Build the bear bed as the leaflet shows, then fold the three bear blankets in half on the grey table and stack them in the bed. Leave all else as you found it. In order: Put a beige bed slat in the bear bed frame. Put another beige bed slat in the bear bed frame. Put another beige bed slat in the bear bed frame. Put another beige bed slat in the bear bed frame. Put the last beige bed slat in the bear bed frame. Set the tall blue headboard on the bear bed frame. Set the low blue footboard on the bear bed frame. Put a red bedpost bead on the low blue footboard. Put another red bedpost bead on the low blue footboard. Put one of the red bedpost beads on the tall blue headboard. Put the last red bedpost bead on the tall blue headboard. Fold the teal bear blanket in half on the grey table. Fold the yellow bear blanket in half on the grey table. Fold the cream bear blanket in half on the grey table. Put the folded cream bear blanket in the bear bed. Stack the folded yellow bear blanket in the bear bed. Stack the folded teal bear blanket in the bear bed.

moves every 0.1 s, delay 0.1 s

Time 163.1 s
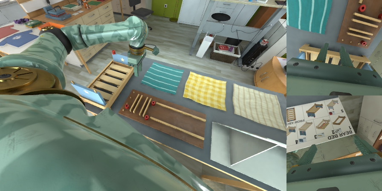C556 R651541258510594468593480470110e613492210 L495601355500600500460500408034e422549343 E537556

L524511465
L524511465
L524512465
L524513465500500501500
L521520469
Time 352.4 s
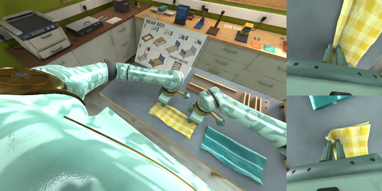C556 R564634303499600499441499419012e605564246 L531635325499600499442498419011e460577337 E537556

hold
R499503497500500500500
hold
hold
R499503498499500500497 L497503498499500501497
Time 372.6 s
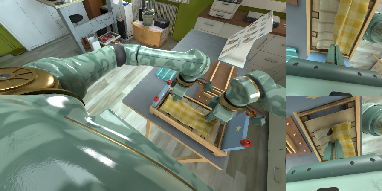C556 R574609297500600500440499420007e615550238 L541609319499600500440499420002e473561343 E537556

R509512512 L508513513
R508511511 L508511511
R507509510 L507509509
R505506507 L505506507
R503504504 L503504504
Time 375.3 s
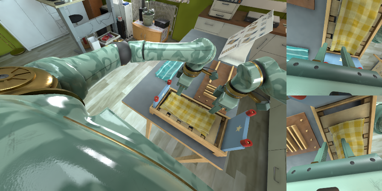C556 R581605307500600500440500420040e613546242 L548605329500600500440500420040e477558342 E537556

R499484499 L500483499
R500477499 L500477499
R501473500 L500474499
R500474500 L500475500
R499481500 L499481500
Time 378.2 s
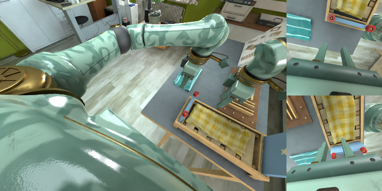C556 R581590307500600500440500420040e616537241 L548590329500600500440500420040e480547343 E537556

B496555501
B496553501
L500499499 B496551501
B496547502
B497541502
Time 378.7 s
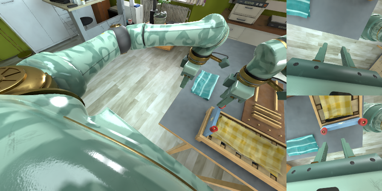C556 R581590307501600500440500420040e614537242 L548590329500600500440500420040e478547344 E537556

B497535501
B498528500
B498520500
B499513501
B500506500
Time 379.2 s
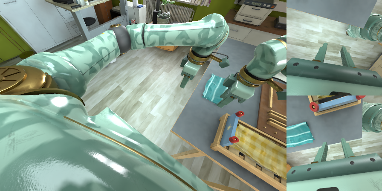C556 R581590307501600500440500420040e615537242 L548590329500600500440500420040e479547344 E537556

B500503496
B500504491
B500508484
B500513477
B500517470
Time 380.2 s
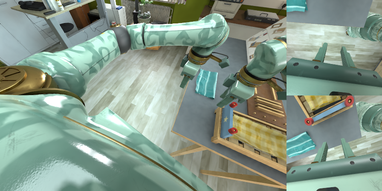C556 R581590307500600500440500420040e614537244 L548590329500600500440500420040e476547344 E537556

B501534436
B501537432
B502539428
B502541424
B502542422
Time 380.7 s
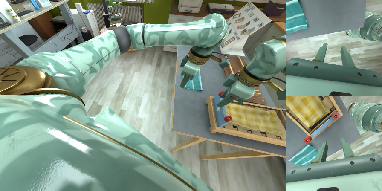C556 R581590307500600500440500420040e615537245 L548590329500600500440500420040e476547343 E537556

B502544419
B502545417
B502545416
B503545415
B503546415
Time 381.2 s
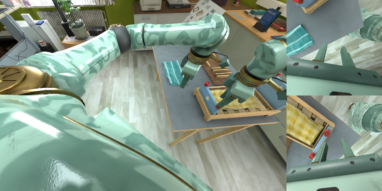C556 R581590307500600500440500420040e615537245 L548590329500600500440500420040e476547343 E537556

B502546415
B502545416
B502544418
B502543420
B502541423
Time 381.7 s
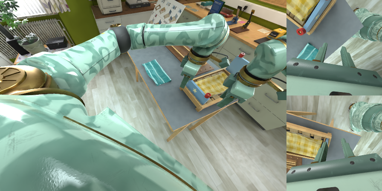C556 R581590307500600500440500420040e615537245 L548590329500600500440500420040e476547343 E537556

B502540426
B502538430
B501536434
B501533439
B501530444
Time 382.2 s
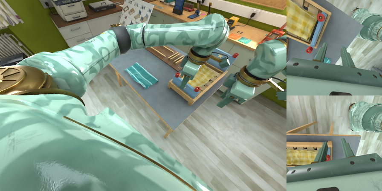C556 R581590307500600500440500420040e615537244 L548590329500600500440500420040e477547343 E537556

B501527449
B500524454
B500521460
B500518467
B500515474
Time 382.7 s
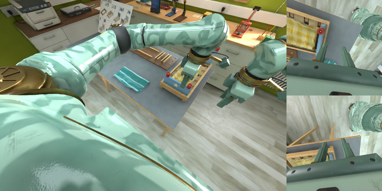C556 R581590307500600500440500420040e615537243 L548590329500600500440500420040e477547344 E537556

B500511480
B500507487
B500503494
B500503498
B500508500
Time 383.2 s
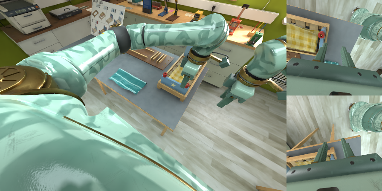C556 R581590307500600500440500420040e614537243 L548590329500600500440500420040e478547345 E537556

B501516500
B501524500
B502531500
B502538500
B502544499
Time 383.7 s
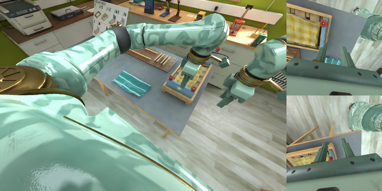C556 R581590307500600500440500420040e614537243 L548590329500600500440500420040e477547345 E537556

B502549499
B503553499
B503556499
B503559499
B503561500
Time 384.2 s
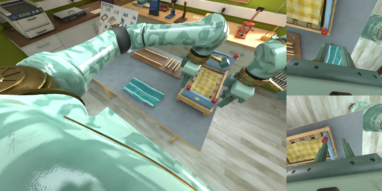C556 R581590307500600500440500420040e616537241 L548590329500600500440500420040e480547343 E537556

B503562500
B502561499
B502560499
B503558499
B503555499
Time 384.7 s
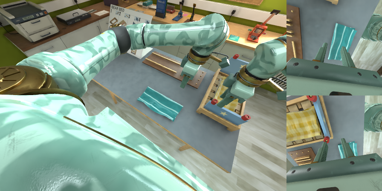C556 R581590307500600500440500420040e616537240 L548590329500600500440500420040e480547343 E537556

B503550500
B502545500
B502540499
B501534499
B501527500
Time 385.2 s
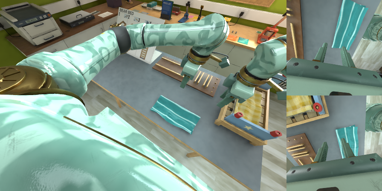C556 R581590307501600500440500420040e616537241 L548590329500600500440500420040e479547343 E537556

B501519500
B501512500
hold
hold
R500500499 L500500499
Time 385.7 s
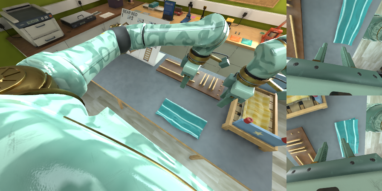C556 R581590307501600500440500420040e614537242 L548590329500600500440500420040e478547344 E537556

R499504499 L499504499
R497510499 L497510499
R496521498 L495521499
R495529497 L494529497
R494533497500501501500 L494533496499500501500
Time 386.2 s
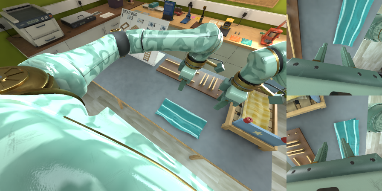C556 R580597306500600500440500420040e614540242 L547597329500600500440500420040e476550344 E537556

R494533497 L494534497
R494533497 L494534498
R494533497499500500500 L493533497500501500500e492526493
R494533497 L493533497
R494531497500500501500 L493532497
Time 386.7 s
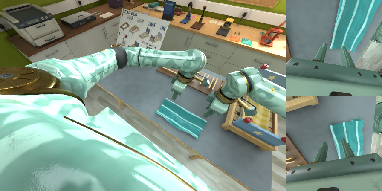C556 R577615305500600499439499420040e612551243 L544615327499600499439498420040e473563342 E537556

R495523498 L495524498
R497514499 L497515498500500500500
R499507499 L498506499
hold
hold
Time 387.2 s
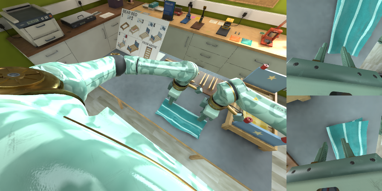C556 R575624304499600499439498420040e610558242 L542625326499600499439498421040e470570339 E537556

hold
R500501500 L499502500
R500504500 L499505500
R499508500499501500500 L498509500500500501500
R499511500 L498512500
R500513499 L498514500
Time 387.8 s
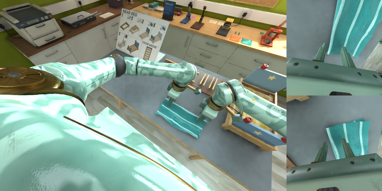C556 R575627304499600498439497421040e609559243 L541627327498600498439498420040e470572339 E537556

R500513499 L499513499
R499509500 L500510499
R499506500 L500506500
hold
L500500499
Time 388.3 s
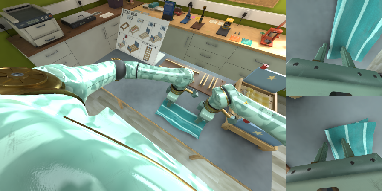C556 R575632304499600498439497421040e608562243 L541633327498600499439498420040e470575337 E537556

hold
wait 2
R500501500 L499501500
R500502500 L499502500
R499503499 L500503500
R499503499 L500503499
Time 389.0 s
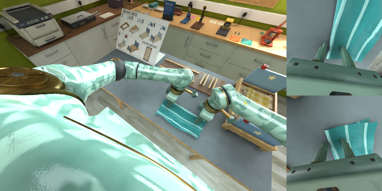C556 R575633304499600498439498421040e608563243 L541634327498600498439498420040e470575337 E537556

R500503499 L500503499
R500503500 L499503500
R500503500 L499503500
R500503499
L499503500
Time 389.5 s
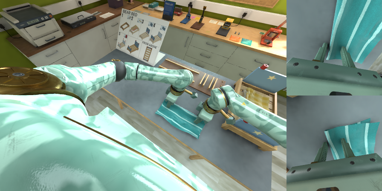C556 R575634305499600498439498421040e608563243 L541635327499600498439498421040e470576336 E537556

hold
hold
R500503499500500499497 L499503499500500500497
R499503498
R499503498500500500497 L498502499500500500497
R499503498500500500500 L498502499
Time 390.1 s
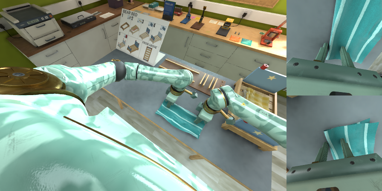C556 R575634304499600498439498421034e608563243 L541635326498600498439497421035e470576336 E537556

R499502499500500500497 L499503499501500500497
R499503498 L498503498
R499503498500500500497 L498502499500500500497
L498502498
R499503498500500499497 L498503499500500500497
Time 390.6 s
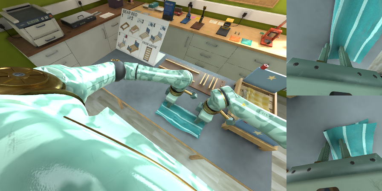C556 R574634304499600498439497421029e608564242 L541635326499600498439497421029e469576336 E537556

L498503498
R499503498500500500497 L498503499501500500497
R498503497 L498503498
R498503497500500500497 L498503499500500501497
R498503497 L497502498
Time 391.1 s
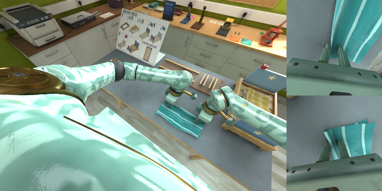C556 R574634303499600498439498421021e608564242 L540635325499600498439498421021e469576336 E537556

R499503497500500500497 L498502499500500500497
R498503496 L498503499
R498503497500501500497 L498503498500500500497
L497503498
R499503497499500500497 L497503499500500501497
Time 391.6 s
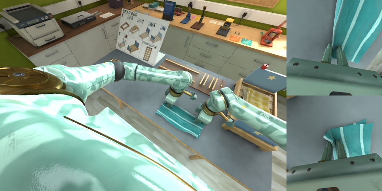C556 R573634303499600499439499421015e608564241 L540635324499600498439498421015e468576337 E537556

R498503496 L497502498
R498503497499500500497 L498502499500500500497
R498503496 L497503498
R498503496 L497503499501500500497
R498503496 L497503498
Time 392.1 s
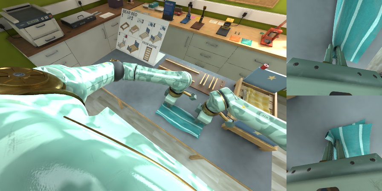C556 R573634302499600499439499421011e608564241 L539635323499600498439498421006e468576337 E537556

R498503496499500500497 L497503499500500501500
R497503496 L497502498
hold
hold
hold
R498503497499500501497 L498502499500500501497
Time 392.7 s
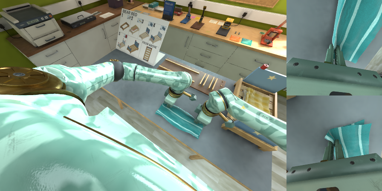C556 R573634302500600499439499421008e608564241 L539635323499600499439498421006e467576337 E537556

hold
hold
hold
R499503497499500500497
L498503499499500500505
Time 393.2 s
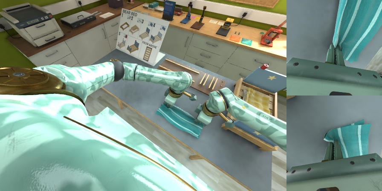C556 R573634302499600499439498421004e608564241 L539635323499600499439498421002e468576337 E537556

hold
R498503498500500500505
hold
R499503497
hold
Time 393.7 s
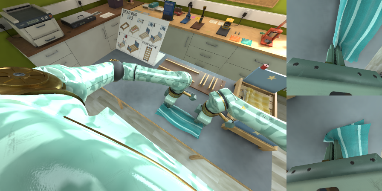C556 R572634301500600499439499421003e608564241 L539635323499600498439498421003e467576337 E537556

hold
R498501497 L497500498
R498499496 L497498498
R497494495 L497493497
R497489494 L496488496
R496488493 L495487494
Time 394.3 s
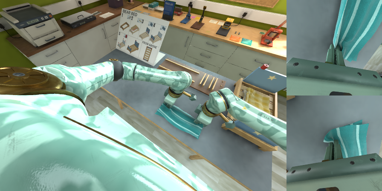C556 R571632300499600499439499421003e609563240 L538632322499600498439498421002e467575338 E537556

R495488493 L494488493
R495488492 L494488493
R495488492 L495488493
R496491494 L496491494
R498495497 L497494496
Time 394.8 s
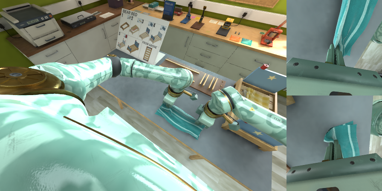C556 R569626296499600499439499421003e611560239 L535626318499600498439498421002e466571340 E537556

R499497498
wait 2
R500500500
hold
R499497498 L499497499
R498493496 L498493497
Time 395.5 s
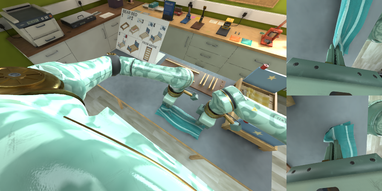C556 R569625296499600498439498421003e612559239 L535625318499600498439498421002e466571340 E537556

R496487494 L495487494
R494482492 L494482491
R492479490 L493479490
R492479490 L493479490
R493480490 L494478490
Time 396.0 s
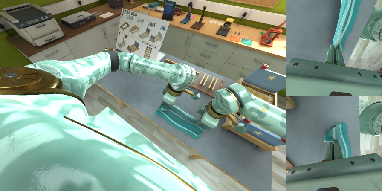C556 R566617293499600499439499421003e613556238 L532618314499600498439498421002e465566342 E537556

R493480490 L494479491
R495485493 L496485493
R497491496 L497491495
R498496498
R499498499
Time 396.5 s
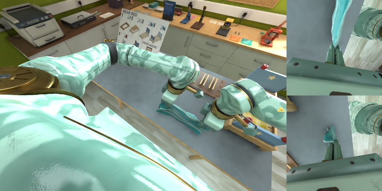C556 R563609289499600499439498421003e615552238 L530609310499600498439498421002e466559345 E537556

L500499500
hold
hold
hold
hold
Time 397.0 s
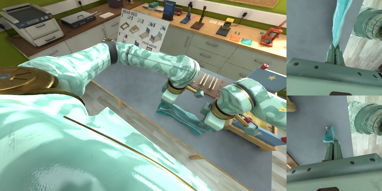C556 R563608288499600498439498421003e615551238 L530609310499600498439497421002e466559345 E537556

R499501500
hold
hold
hold
hold
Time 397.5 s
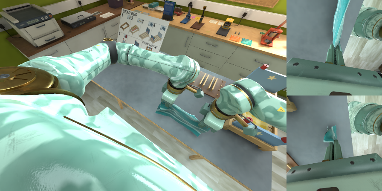C556 R563609288499600498439498421003e615552238 L530609310499600498439497421002e466559345 E537556

hold
hold
hold
hold
hold
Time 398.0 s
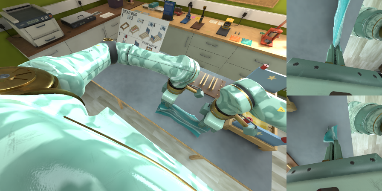C556 R563609288499600498439498421003e615552238 L530609310499600498439497421002e466559345 E537556

hold
hold
hold
hold
hold
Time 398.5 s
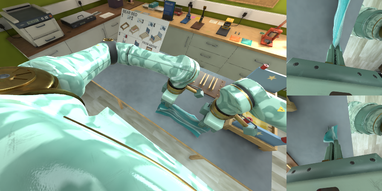C556 R563609288499600498439498421003e615552238 L530609310499600498439497421002e466559345 E537556

hold
hold
R500495500 L500495499e501500500
R500489499 L500490499
R500481499 L501481500501500500500
R500473499 L501472500
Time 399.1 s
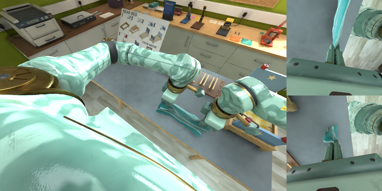C556 R563607288499600498439498421003e615550238 L530607310499600498439498421002e466558345 E537556

R500465499500499500500 L501465500
R501461499 L501462500500500500500
R500460499 L502460500e505471503
R500460499 L502460500501499499500
R500460500500499499500 L501460500
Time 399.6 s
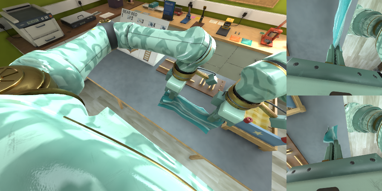C556 R563588288499600499439499421003e616539239 L531589311499600499439499421002e469544348 E537556

R500460500 L501460500
R500464499 L501463500
R500469499 L501469500500500500500
R500479499501500500500 L501478500
R500487500 L501487499
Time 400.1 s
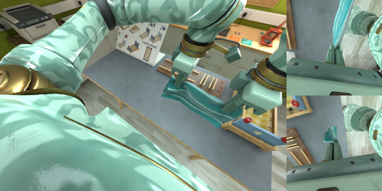C556 R563568288500600499440499420003e615527240 L531569311500600500440500420002e469527347 E537556

R500494500500500500500 L500494499
hold
hold
hold
hold
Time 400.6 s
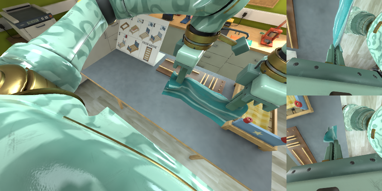C556 R563565288500600500440500420003e615524239 L531565311499600500440500420002e470524347 E537556

hold
hold
B500499500
B500495500
B499488500
